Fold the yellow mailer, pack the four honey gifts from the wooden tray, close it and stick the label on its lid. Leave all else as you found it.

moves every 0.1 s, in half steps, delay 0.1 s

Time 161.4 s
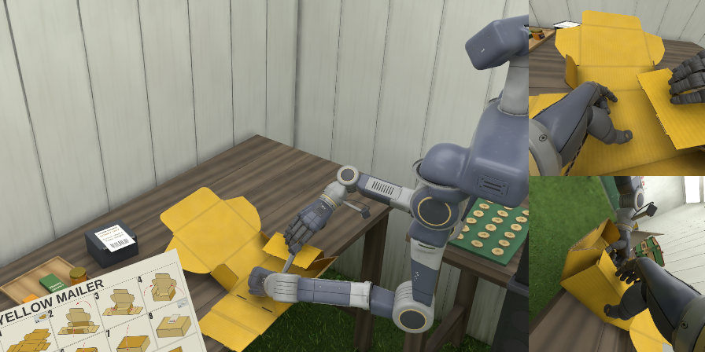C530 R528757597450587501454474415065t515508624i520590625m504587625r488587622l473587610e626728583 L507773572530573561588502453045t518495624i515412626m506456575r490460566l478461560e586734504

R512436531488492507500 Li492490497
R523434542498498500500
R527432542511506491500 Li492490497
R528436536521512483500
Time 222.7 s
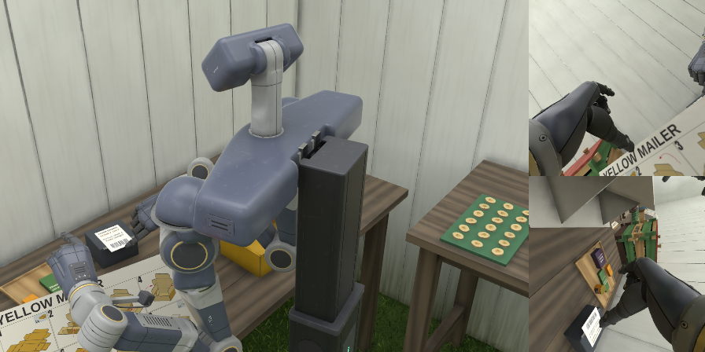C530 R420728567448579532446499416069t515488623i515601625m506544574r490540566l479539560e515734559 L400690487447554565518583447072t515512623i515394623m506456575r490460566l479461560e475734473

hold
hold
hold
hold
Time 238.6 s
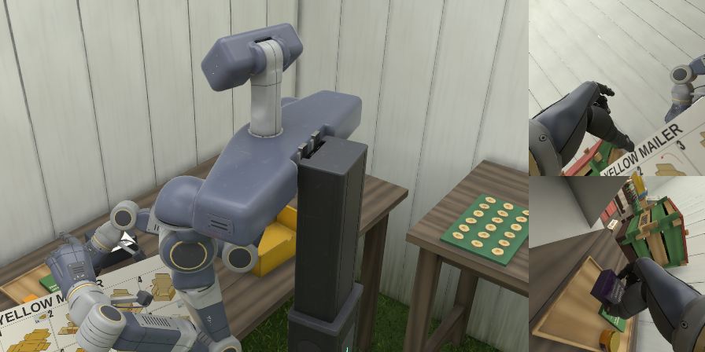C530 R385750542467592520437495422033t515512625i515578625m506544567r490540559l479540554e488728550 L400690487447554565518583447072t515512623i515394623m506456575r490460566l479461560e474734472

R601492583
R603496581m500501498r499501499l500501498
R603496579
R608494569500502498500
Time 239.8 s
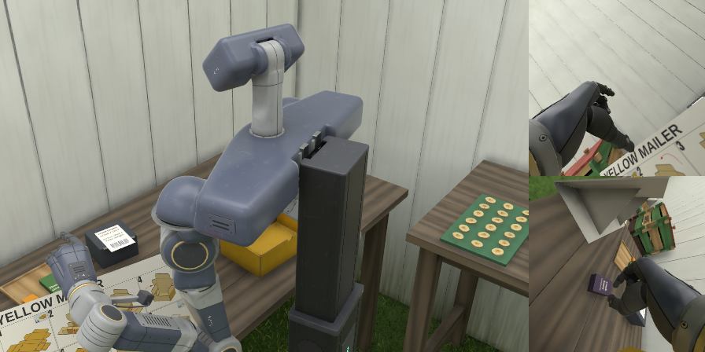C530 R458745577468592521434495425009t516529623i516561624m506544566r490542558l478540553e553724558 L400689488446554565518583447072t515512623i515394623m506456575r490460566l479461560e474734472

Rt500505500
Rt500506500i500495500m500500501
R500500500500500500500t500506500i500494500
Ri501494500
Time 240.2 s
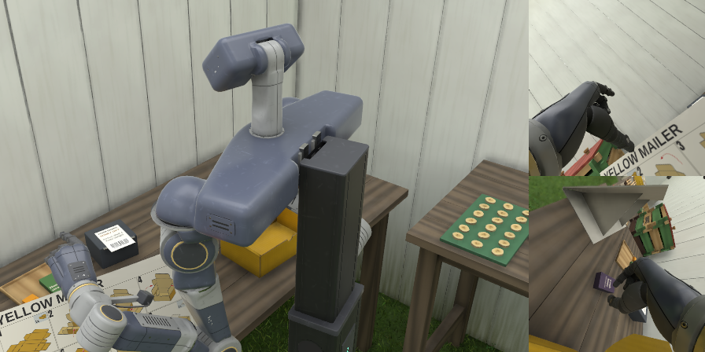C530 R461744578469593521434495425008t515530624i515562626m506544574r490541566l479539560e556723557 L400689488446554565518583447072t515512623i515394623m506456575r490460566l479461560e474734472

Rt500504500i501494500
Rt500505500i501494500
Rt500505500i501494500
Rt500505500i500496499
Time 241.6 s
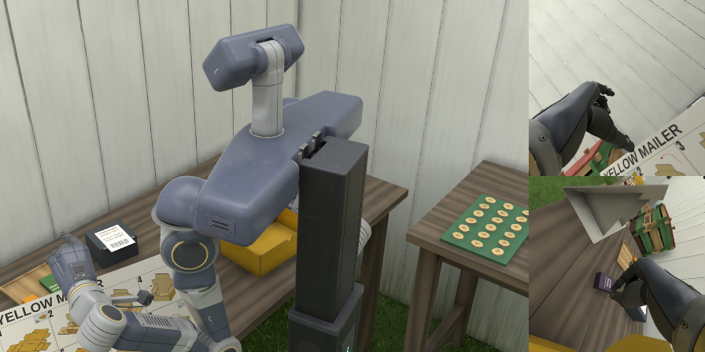C530 R461744578469593521434495425000t515540624i517551625m506544569r490541561l479540556e556723557 L400689488446554565518583447072t515512623i515394623m506456575r490460566l479461560e474734472

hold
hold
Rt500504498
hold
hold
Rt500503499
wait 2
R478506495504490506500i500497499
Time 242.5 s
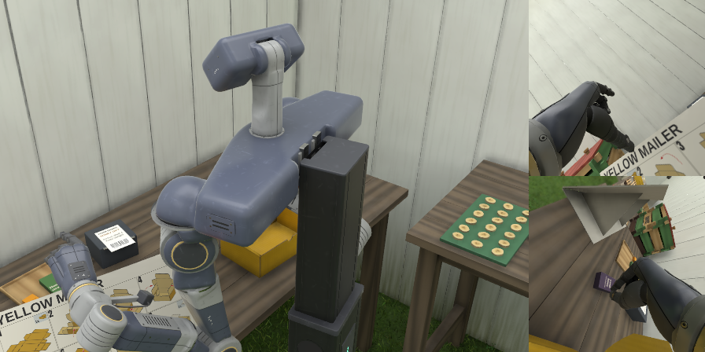C530 R461744578469593521434495425000t515539624i517551625m506544568r490541561l479540555e556723557 L400689488446554565518583447072t515512623i515394623m506456575r490460566l479461560e474734472

R454512491507480510500t500494501i499508502m500500501r500500501l500500501
R444514490509476513500t500476502i498527503m500500504r500500502l500500502
R445516488509476515500t500465500i498538500m500500506l500500503
R445518488509476515500t500471499i499530498r500500502l500500502
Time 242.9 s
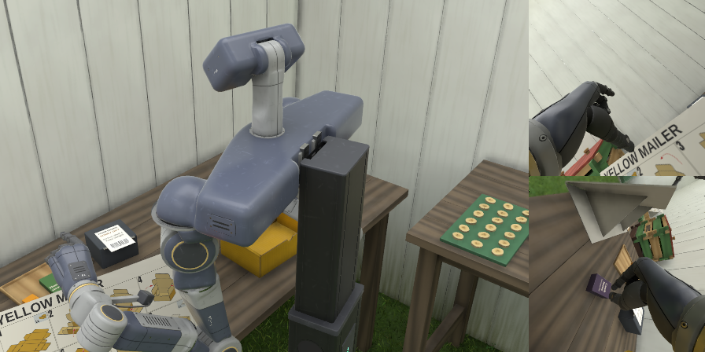C530 R453746576460589521444495417006t515531625i516561628m506543570r490541562l479540556e550726560 L400689488446554565518583447072t515512623i515394623m506456575r490460566l479461560e474734472

R448520491509476513500i500517496r500500502l500500502
R460532493507482510500i500507498
R474540494504488506500r500500502
R488528495502494504500i500500501r500499501l501499501
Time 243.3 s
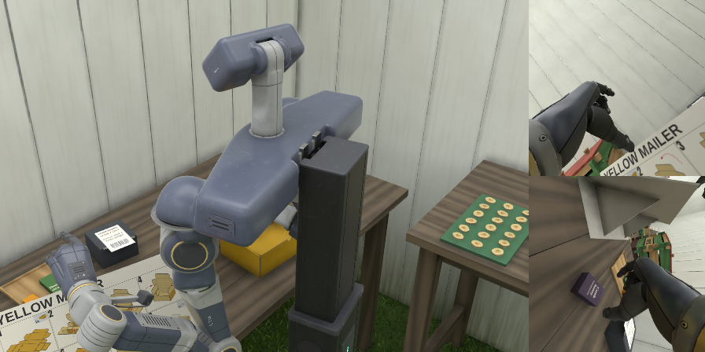C530 R441752574449584519459496409049t515503624i515591625m506543574r490541564l478540559e542730561 L400689488446554565518583447072t515512623i515394623m506456575r490460566l479461560e474734472

R498512498t500501500i500499500r500499501
R504504500i500499500
hold
hold
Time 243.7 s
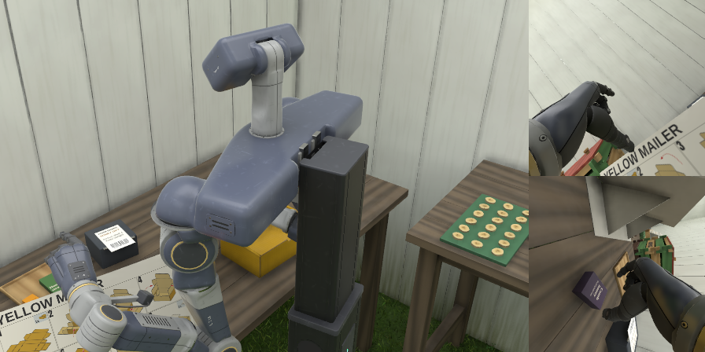C530 R439756574447583518462496408049t515503624i515590626m506543574r490540566l479539560e541730562 L400689488446554565518583447072t515512623i515394623m506456575r490460566l479461560e474734472

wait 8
R500500498
hold
hold
hold
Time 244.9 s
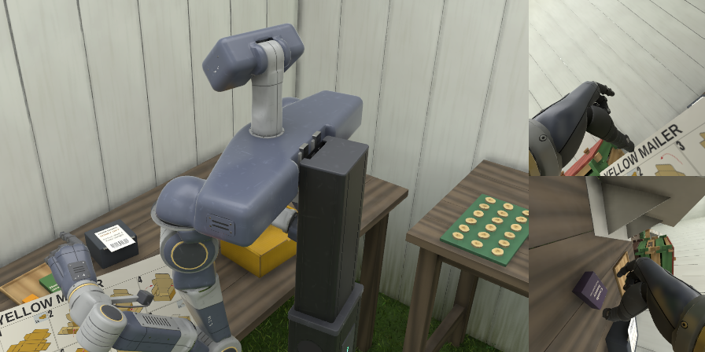C530 R439756574447583518462496408049t515503624i515591626m506543574r490540566l479539560e541730562 L400689488446554565518583447072t515512623i515394623m506456575r490460566l479461560e474734472

R502528498
R504556498
R504560498
R502550498
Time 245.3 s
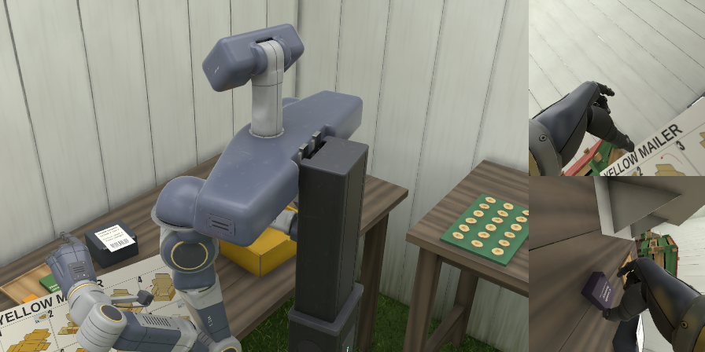C530 R439764574447583518462496408049t515503624i515591626m506543574r490540566l479539560e543729562 L400689488446554565518583447072t515512623i515394623m506456575r490460566l479461560e474734472

R502536500
R502524500
R502512498
hold
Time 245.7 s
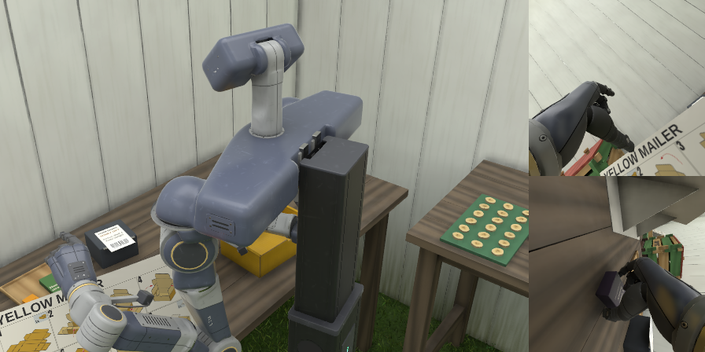C530 R439771574447583518462496408049t515503624i515591626m506543574r490540566l479539560e544729562 L400689488446554565518583447072t515512623i515394623m506456575r490460566l479461560e474734472

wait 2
Rt500505500i500496500
hold
Rt500505500i500496500
Rt500505500i500496500
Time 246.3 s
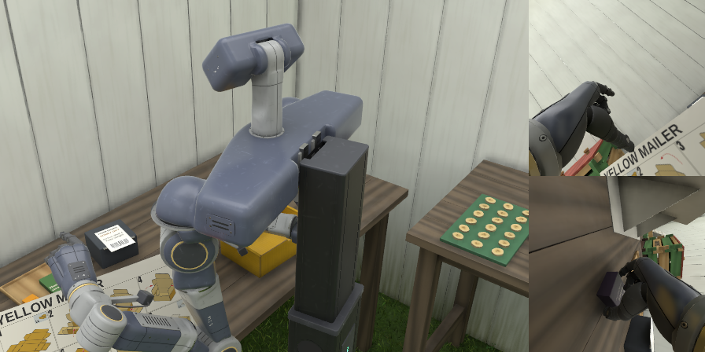C530 R439771573447583518462496408044t515506624i515587626m506543574r490540566l479539560e544729562 L400689488446554565518583447072t515512623i515394623m506456575r490460566l479461560e474734472

Ri500496500
Rt500504500i500496500
Rt500504500i500496500
Rt500499500i500495500
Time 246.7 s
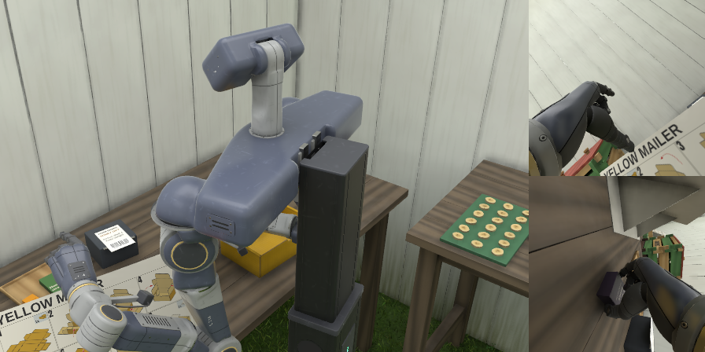C530 R439771573447583518462496408038t515511624i515583626m506543574r490540566l479539560e544729562 L400689488446554565518583447072t515512623i515394623m506456575r490460566l479461560e474734472

Ri500495500
Rt501504500l500500499
Rt501511499i501494499m500500497r500500498l500500498
Rt501516499i501490499r500500497l501500497
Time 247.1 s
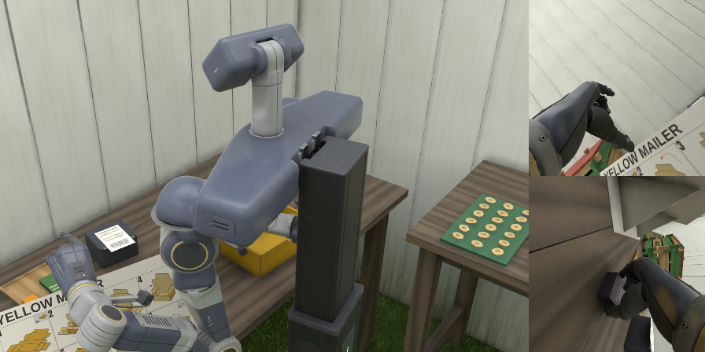C530 R439771573447583518462496408036t515510624i515579626m506543574r490540566l479539560e544729562 L400689488446554565518583447072t515512623i515394623m506456575r490460566l479461560e474734472

R502490498t501514499m500500497r500500497
R504472496t501514498i501486498m500500497r500500497l501500497
R519448489500502500500t500513498m500500497r500500497
R543422479500510500500m500500497r500500497l500500497
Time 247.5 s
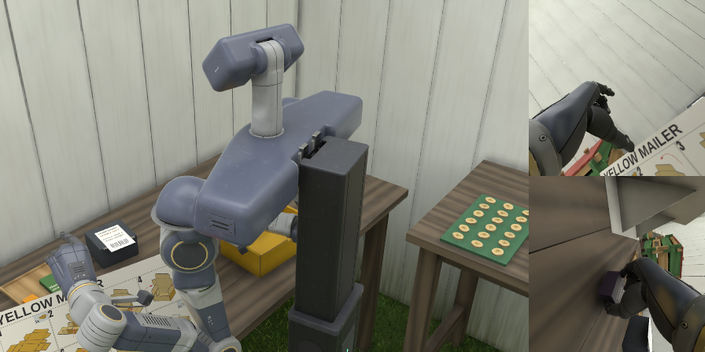C530 R440769573447583518462496408032t515514624i515580626m506544570r490540562l480539556e545729562 L400689488446554565518583447072t515512623i515394623m506456575r490460566l479461560e474734472

R567414480500516500500m500500497r500500497
R586422495500520500500
R595440514500522500500m500500497r500501498l500501498
R598456532500522502500
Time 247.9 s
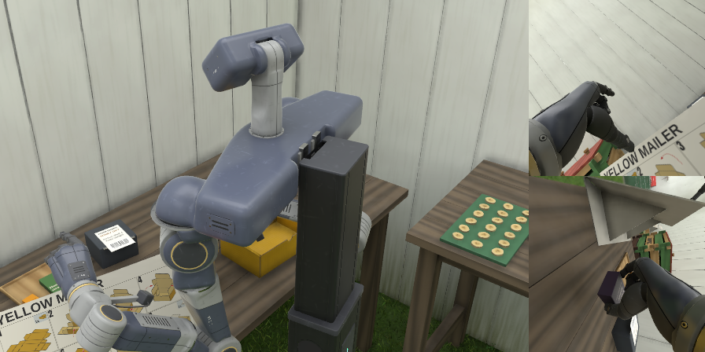C530 R450754570449583523454496411033t515514624i515579625m506544567r491540559l479539554e561719561 L400689488446554565518583447072t515512623i515394623m506456575r490460566l479461560e474734472

R595470552500520502500
R588482570500518500500m500501498r499501499l500501499
R579490585500514498500e509478458
R572498593500512498500e490506471
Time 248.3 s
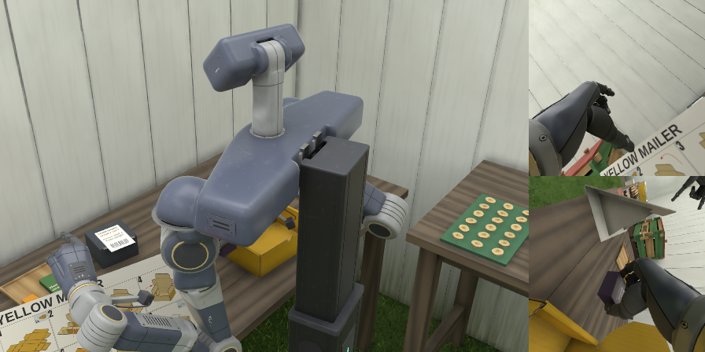C530 R474745582453583531439495421033t515514624i515579625m506544564r490541557l479540552e577701550 L400689487446553565518583447072t515512623i515394623m506456575r490460566l479461560e474734472

R566506594500510500500r500501499l500501499e492512499
R562518596500508500500e496512524
R547518577502506500500e498512528
R525510542
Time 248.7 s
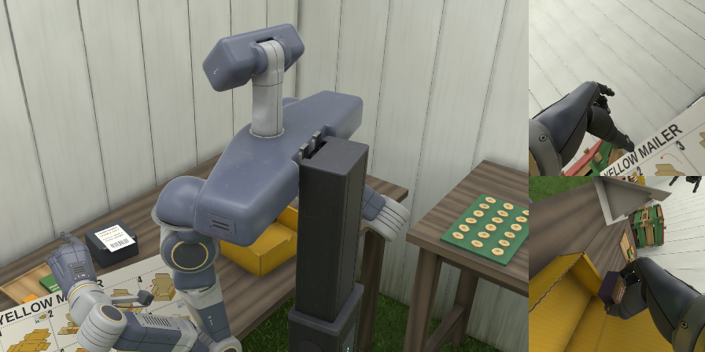C530 R489746603456583534433495426033t515514624i515579625m506545563r490542556l478541551e576703549 L400689487446554565518583447072t515512623i515394623m506456575r490460566l479461560e474734472

R509504513
hold
R500500498
hold
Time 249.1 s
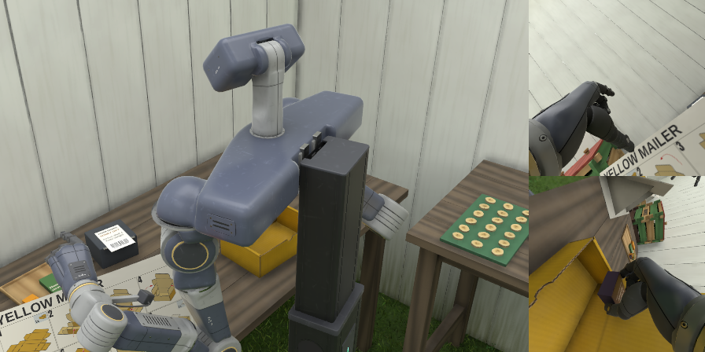C530 R493747608456583535432496427033t515514624i515579625m506545563r490542556l478541551e575704551 L400689488446554565518583447072t515512623i515394623m506456575r490460566l479461560e474734472

hold
hold
hold
R498500498
hold
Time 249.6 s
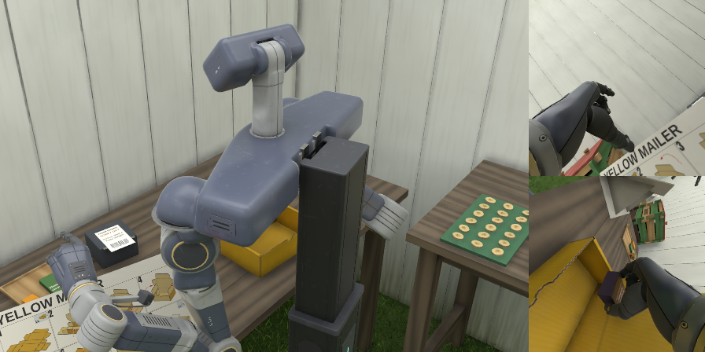C530 R493748609457583536432496427033t515514624i515579625m506545563r490542556l478541551e575704551 L400689488446554565518583447072t515512623i515394623m506456575r490460566l479461560e474734472

hold
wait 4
Rt499514498r500501500
hold
hold
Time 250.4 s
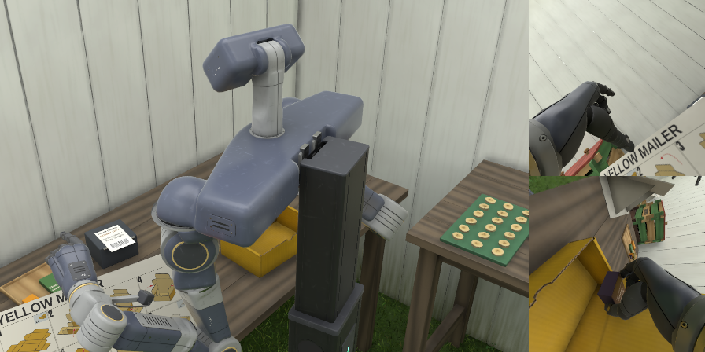C530 R492748608457583536432496427033t515514624i515579625m506545563r490543556l478541551e575704552 L400689488446554565518583447072t515512623i515394623m506456575r490460566l479461560e474734472

hold
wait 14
R498520498
R496546498
R498562500
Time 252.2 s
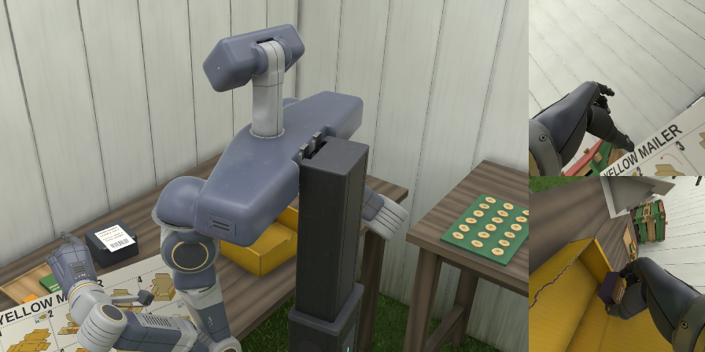C530 R492750608457583535432496427033t514514624i515579625m506545563r490543556l478541551e575704551 L400689488446554565518583447072t515512623i515394623m506456575r490460566l479461560e474734472

R500568500
R502564498
R502554498
R500538498e494506506
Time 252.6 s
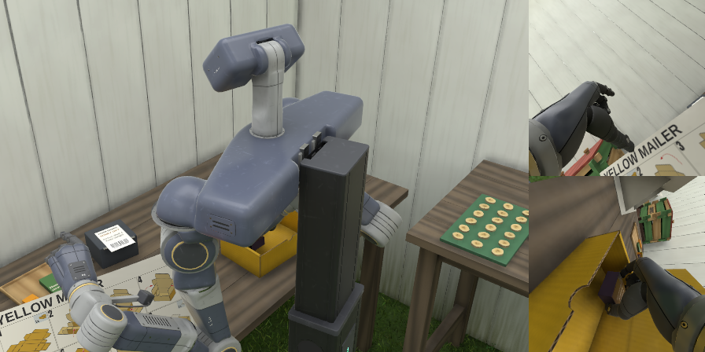C530 R492764608457583536432496427033t514514624i515579625m506545563r490543556l478541551e572708550 L400689488446554565518583447072t515512623i515394623m506456575r490460566l479461560e474734472

R500524498
R500510498
hold
Rt501514498
